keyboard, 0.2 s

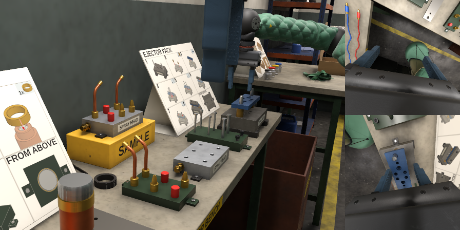R 239 245 1201, 0 100 1, -90 0 43, 55. L 55 51 382, 0 100 0, 27 0 96, 110. Camera 403, 1 28 96, 100 -4 0

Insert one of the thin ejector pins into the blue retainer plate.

R> a33 s35 x27 L> a2 f1
